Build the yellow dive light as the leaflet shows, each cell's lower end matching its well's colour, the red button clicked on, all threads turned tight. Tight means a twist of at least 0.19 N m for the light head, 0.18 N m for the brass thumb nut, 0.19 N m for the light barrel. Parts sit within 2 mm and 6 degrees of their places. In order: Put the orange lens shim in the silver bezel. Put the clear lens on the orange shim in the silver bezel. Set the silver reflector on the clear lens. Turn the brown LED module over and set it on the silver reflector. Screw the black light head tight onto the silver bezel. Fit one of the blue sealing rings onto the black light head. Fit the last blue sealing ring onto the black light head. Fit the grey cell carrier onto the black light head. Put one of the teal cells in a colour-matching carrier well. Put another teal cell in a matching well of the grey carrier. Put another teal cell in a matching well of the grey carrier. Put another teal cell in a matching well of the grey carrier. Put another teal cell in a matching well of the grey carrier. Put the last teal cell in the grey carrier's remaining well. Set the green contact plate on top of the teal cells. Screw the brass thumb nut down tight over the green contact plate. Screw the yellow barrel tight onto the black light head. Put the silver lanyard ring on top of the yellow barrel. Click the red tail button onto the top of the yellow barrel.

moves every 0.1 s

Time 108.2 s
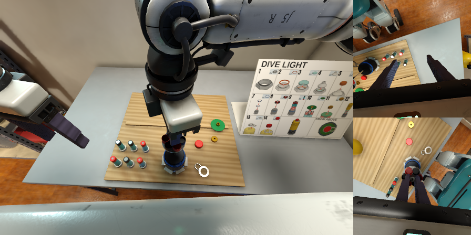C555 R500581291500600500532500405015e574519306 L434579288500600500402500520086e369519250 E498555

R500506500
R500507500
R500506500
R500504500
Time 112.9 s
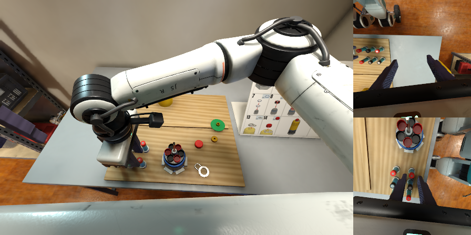C555 R471608287500600500494500400032e543532306 L406579287500600500401500487086e364533229 E498555

R500510501
R500512501
R500512501
R501510500
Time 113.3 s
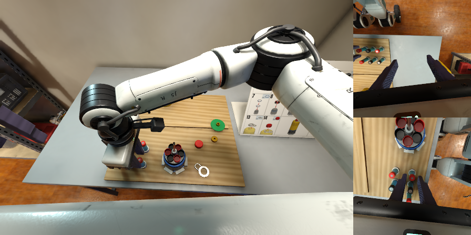C555 R471613287500600500494500400032e543535306 L406579287500600500401500487086e364533229 E498555

R501507500
hold
hold
R499500500501501500480
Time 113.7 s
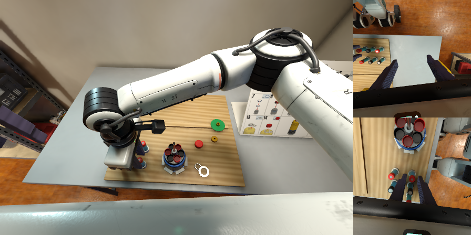C555 R471615287500600500494500400032e543536306 L406579287500600500401500487086e364533228 E498555

hold
R500500500500500500500
hold
hold
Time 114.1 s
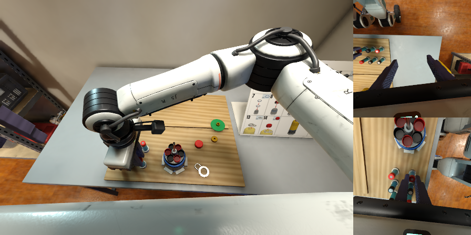C555 R471615287500600500493500400018e543536306 L406579287500600500401500487086e364533228 E498555

hold
hold
R500500500500500500494
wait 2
R500492500
R500482500
R500472500
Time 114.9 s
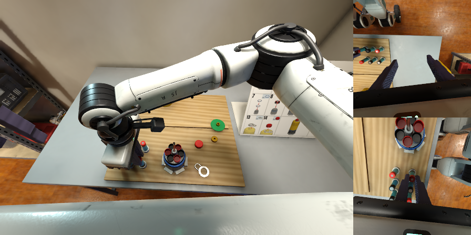C555 R471611287500600500493500400017e543534306 L406579287500600500401500487086e364533228 E498555

R501464500
R504458500
R508456501
R515458502
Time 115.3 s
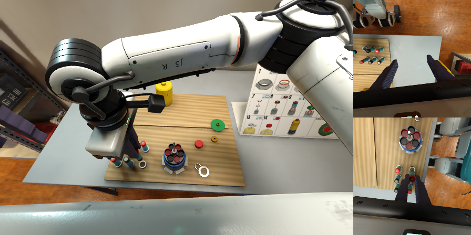C555 R473593287500600501493501400017e546525306 L406579287500600500401500487086e364533229 E498555

R523462502
R530465503
R534466503
R535467503
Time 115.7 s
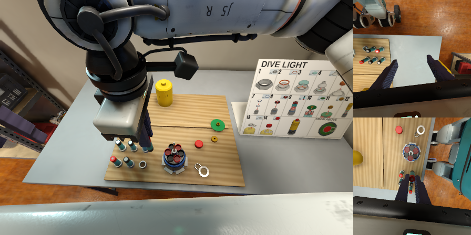C555 R486576289499600501493501400017e558517306 L406579287500600500401500487086e364533228 E498555

R535469503e534485496
R534473503e533488495
R531479503e530493495
R525494503e523498496
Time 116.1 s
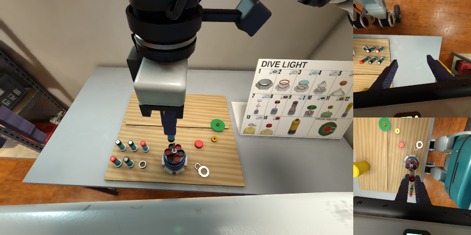C555 R500564290499600501493501400017e573512304 L406579287500600500401500487086e364533228 E498555

R517510502e517506499
R509527501
R504539501
R501542500
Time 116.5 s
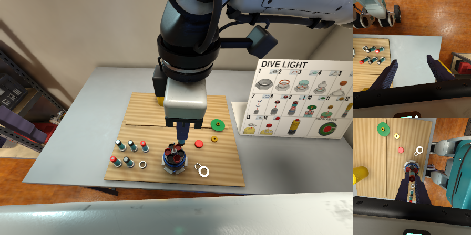C555 R506575291500600500493500400017e578517305 L406579287500600500401500487086e364533228 E498555

R500539500
R500530500
R500521500
R500511500
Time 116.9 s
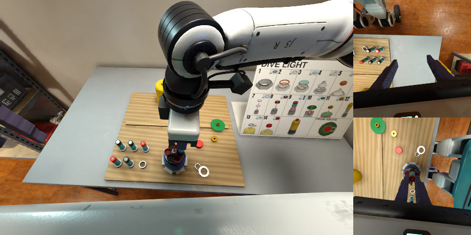C555 R506589291500600500493500400017e579525306 L406579287500600500401500487086e364532229 E498555

hold
hold
hold
R500500500
R499502500
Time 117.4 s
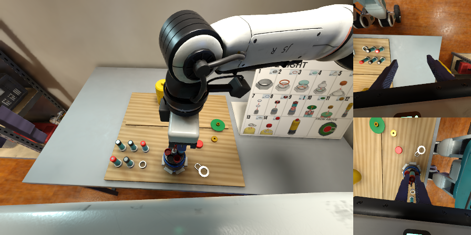C555 R506590291500600500493500400017e579526306 L406579287500600500401500487086e364532229 E498555

R499505500
R500507500
R500508500
R500508500
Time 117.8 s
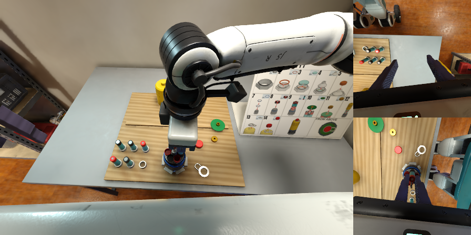C555 R505593291500600500493500400017e579527306 L406579287500600500401500487086e364532229 E498555

R500507500
R500505500
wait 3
R500500500500500500510
R500500500500500500508
